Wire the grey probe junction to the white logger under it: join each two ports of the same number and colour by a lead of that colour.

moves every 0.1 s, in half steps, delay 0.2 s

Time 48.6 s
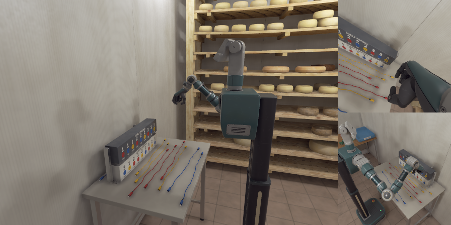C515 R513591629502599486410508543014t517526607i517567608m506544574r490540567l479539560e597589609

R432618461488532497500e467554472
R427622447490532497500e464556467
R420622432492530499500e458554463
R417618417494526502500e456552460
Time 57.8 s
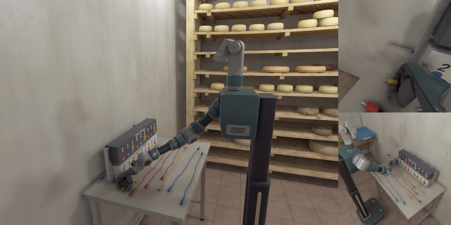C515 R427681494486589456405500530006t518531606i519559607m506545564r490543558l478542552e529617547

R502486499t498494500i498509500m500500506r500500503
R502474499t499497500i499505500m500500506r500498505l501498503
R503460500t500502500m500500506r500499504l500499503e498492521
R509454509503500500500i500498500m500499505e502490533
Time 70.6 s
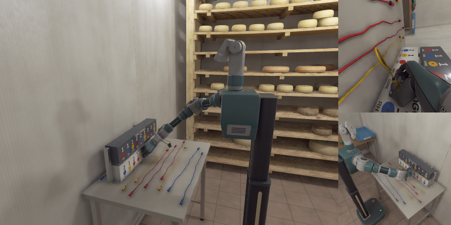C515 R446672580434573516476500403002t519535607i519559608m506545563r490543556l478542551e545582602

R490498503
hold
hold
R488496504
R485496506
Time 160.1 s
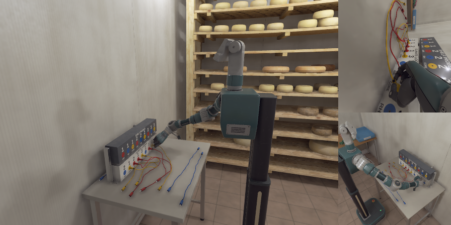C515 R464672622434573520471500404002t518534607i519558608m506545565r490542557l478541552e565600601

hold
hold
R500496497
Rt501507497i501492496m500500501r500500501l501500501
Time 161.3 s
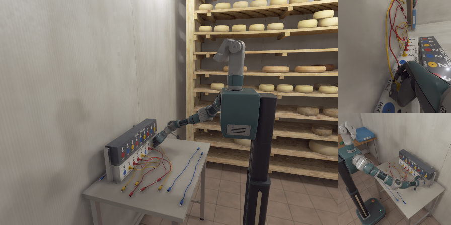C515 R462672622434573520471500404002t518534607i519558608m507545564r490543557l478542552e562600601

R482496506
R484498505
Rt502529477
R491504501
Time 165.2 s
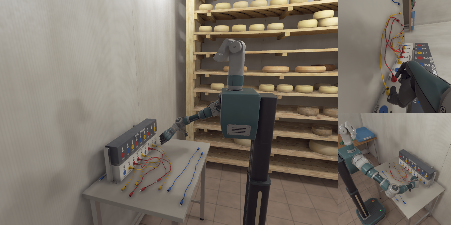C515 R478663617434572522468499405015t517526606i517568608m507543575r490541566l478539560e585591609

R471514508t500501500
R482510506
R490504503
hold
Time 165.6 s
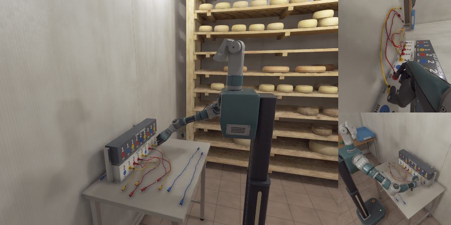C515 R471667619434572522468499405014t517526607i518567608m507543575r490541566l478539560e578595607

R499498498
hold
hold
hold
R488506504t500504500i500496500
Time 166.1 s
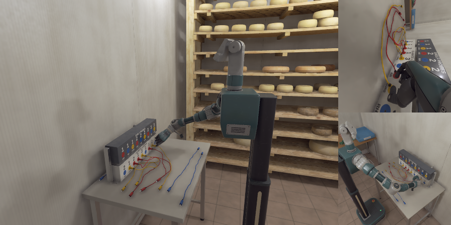C515 R469668620434572522468499405013t517527606i518567608m507543575r490541566l478539560e575596606

R474516509502502499500t500507498i501493497m500500499r500500499l501500499
R479520505t500501500i500498500r500500501l501500500
R493518500t500503499i500496498r499500500
R503514498t501511495i502488494m500500497r500500498l500500498
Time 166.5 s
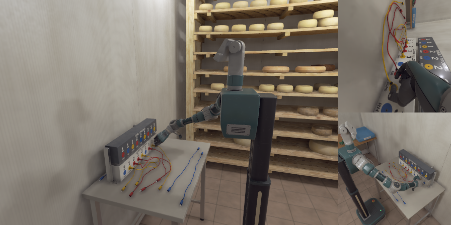C515 R466670621434572522468500405007t517531605i518563606m507543574r490540565l479539559e571598604

R503510498t500499500i500499500m500500501r499500500l499500500
R503506498t500497502i499504503r500500501
Ri498508505l500500501
hold
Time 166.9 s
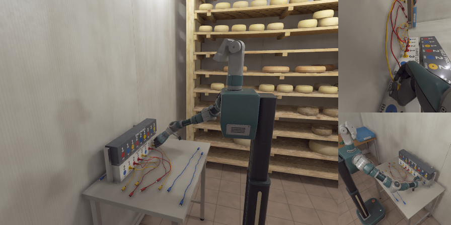C515 R466673621434572522468500405000t518535604i519557605m507543573r490540565l478539559e569600602

Rt500502500i500497500
Rt500505500i501495500
Ri501494500
hold
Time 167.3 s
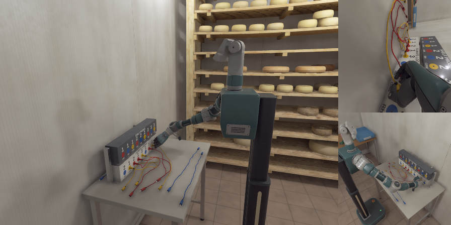C515 R465674621434572523468500405007t518532606i518563608m507543575r490540566l478539559e568600602

hold
Rt500501500
Rt500499499i500498499m500500499
Rt501504497i501493496m500500497r500500498l501500498
Rt500499500i500499500m499500500r500499500l501500500
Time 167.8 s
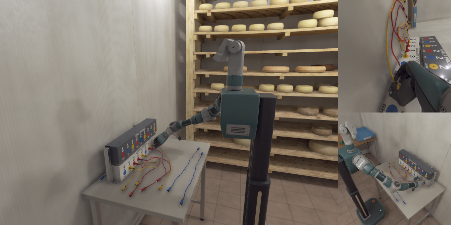C515 R466674621434572523468500405000t518537606i519557608m507543575r490540566l478539559e568600602

R497496500t500501501i500502501r500500501
R494496499r500500501l500500501
R490496500t500501501i500502500
R490498500
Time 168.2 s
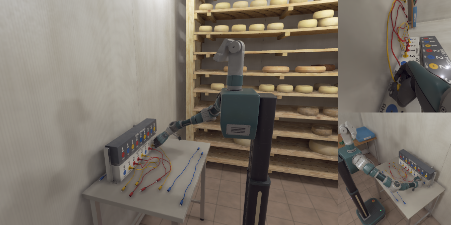C515 R465673622434572523468500405000t518537606i519556608m506543574r490540566l479539559e568600602

R487496502i499501500
R482494503
R479492505
R478492507t499503499i500497500m500500498r500500499l500500499
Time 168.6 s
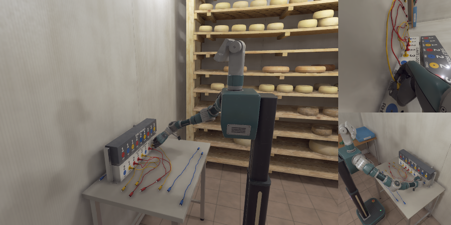C515 R464674622435572522468500405000t519538606i519557607m506543574r490540566l479539559e566600601

R482496503t499507496i501493497m501500497r500500497l500500497
Rt500511494i502489495l501500497
Rt500512494i502489495m500500497r500500497
Rt500513493i502487494m500500497r500500497l501501498
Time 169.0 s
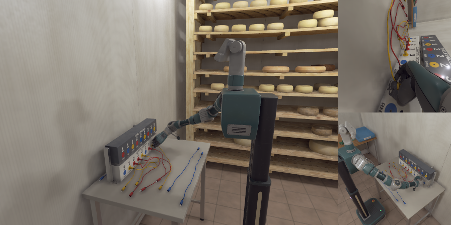C515 R463673622435572522468500405000t519539605i519557606m506544572r490540564l478539558e563600600

Rt500514493l500500498
R491494501t499508496i501492497m500499500r500500499l500500499
R499492496t498496501i498502500m500500503r500500502l500500502
R511484492t497488503i497510502m500500505r500499503l500500502
R522474489500502503500t498486503i498512502r500500502
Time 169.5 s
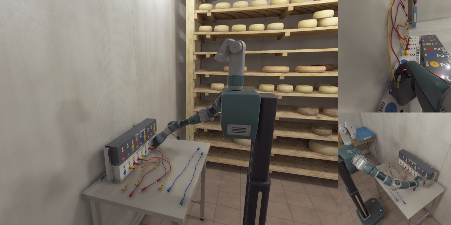C515 R463674623435572522468501405000t520540604i521556606m506543569r490540561l479539555e563600600

R535466484500506500500t498487502i498510501r500500502l500500502
R546464481500514500500t500495500i499504500
R556468479500522500500t500500499r500500502l500500502
R565474477500530500500i500499500r500501501
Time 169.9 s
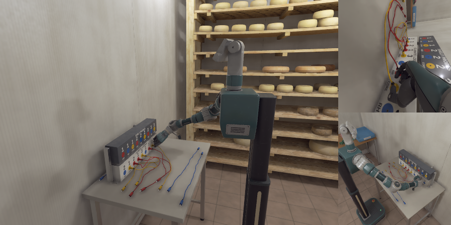C515 R466670621435572524466500406013t517527607i518567608m506543574r490540564l479539557e572598604

R569482479500536500500t500501500
R573490484500538500500
R573496491500538500500
R570500498500538500500
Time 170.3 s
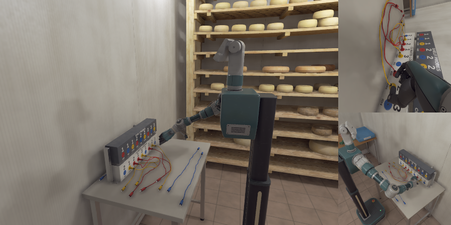C515 R480664618441572537447500415014t517526606i518567607m506543574r490540566l478539559e589587611

R570504501501538502500
R570504501501540502500
R572504500500540500500
R570504501500540500500
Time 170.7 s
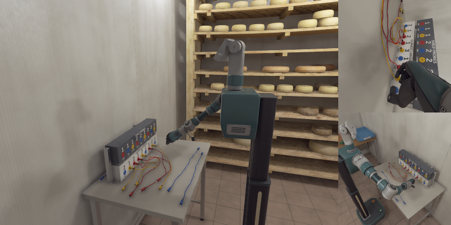C515 R493664618452572550428500430014t517526606i518567607m506543574r490540566l478539559e598575614

R571504503500538500500
R573504501503538500500
R573504501503540500500
R573504501502540499500
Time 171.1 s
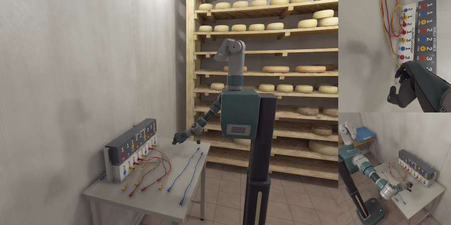C515 R511666620470572562410500457014t517526606i518567607m506543574r490540566l478539559e602568614

R574504503500540500500
R572506504500540500500
R571506503502538499500
R570506501502538499500
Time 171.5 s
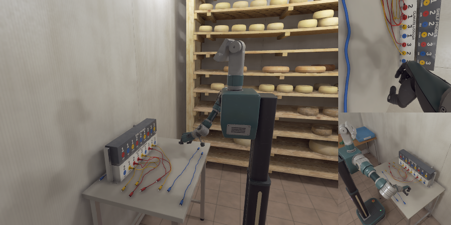C515 R527667621489572568401500484014t517526606i518567607m506543574r490540566l478539559e603565615

R566512502502540499500
R558522502500540500500
R550530501500538500500
R540534501500534500500
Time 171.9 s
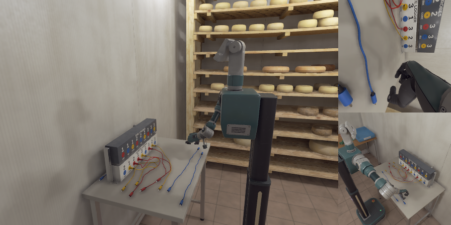C515 R542668622509572569401500512014t517526606i518567607m506543574r490540566l478539559e604566614

R527528500502526499500
R517518500502518499500
R509508499
hold
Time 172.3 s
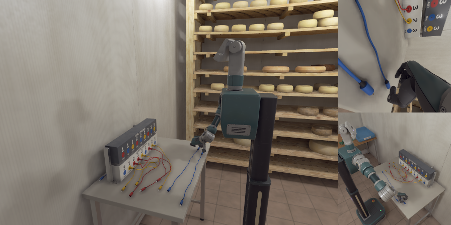C515 R552675622525572565407500536014t517526606i518567607m506543574r490540566l478539559e606574613

hold
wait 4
R499500498
hold
hold
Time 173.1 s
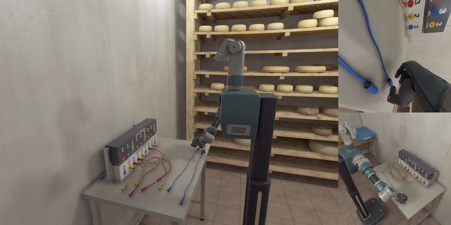C515 R553676622527572564408500539014t517526606i518567607m506543574r490540566l478539559e606575612

hold
R500502500500502500500
R501510502501504502500
R501518502
R501518502498502501500
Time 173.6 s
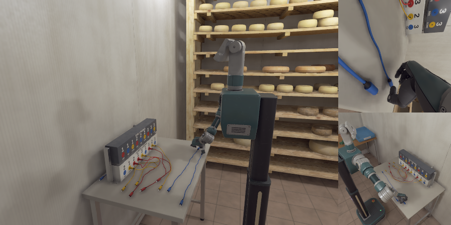C515 R553677622528572564408501539014t517526606i518567607m506543574r490540566l478539559e606576612

R500510500500502500500
R499504498
R500504497t500505500i500495500
hold
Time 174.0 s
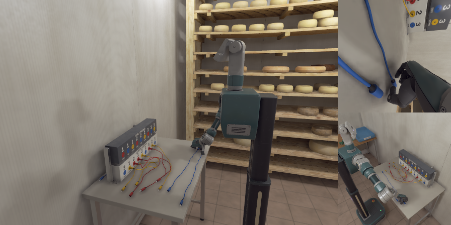C515 R553680623529572563409500541014t517526606i518567607m506543574r490540566l478539559e606579611

Ri500495500
Ri500495500
Rt500502500i500495500
Ri500495500
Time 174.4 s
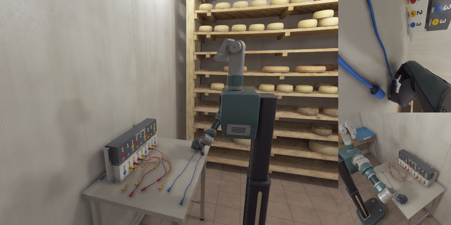C515 R553680623529572563409500542007t517531606i518562608m507543574r490540566l478539559e606580611

Rt500503500i500495500
R500502497i500499500
Rt501502499i501498499m500500499
R502502499t501504497i501495497m500500497r500500497l501500498
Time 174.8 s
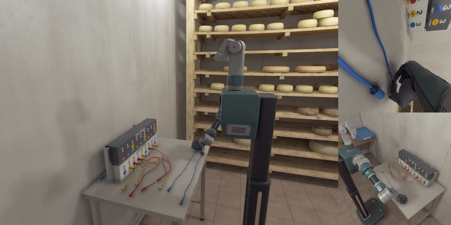C515 R553680623529572563409500541003t517532607i518558608m507543574r490540566l478539559e606580611

R502500499t501506496i501493496
Ri501493496m500500497r500500497l501500497
R500500497t501507497i502492496m500500497r500500497
Rt500505498i501494497m500500497l500500498
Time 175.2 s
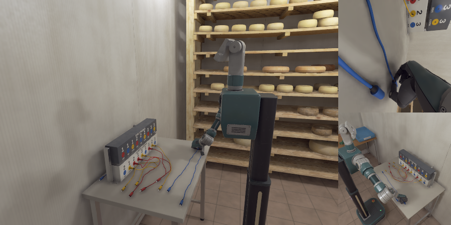C515 R553680623529572563409500542002t518534606i519558608m507543572r490541564l479539558e606580611

Rt500502499i501496498m500500497r500500497l500500498
Rt500503499i500495498m500500497r500500497l500500498
Rt500504498i501494497m500500497l500501498
R499496496t500505498i501493497m500500497r500501498l500501498
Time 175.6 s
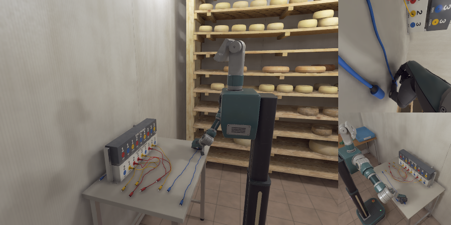C515 R553680623529572563409500542002t518534606i519558608m507544568r490540561l479540555e606580611

R499490491t501506497i502492496m500500497r499501498l500501498
R494480482500498500500t501505497i502493496m500501498l500501498
R487470472500496500500t501503499i501495498r499501499
R476464460500492500500t500502499i500496498r500502499
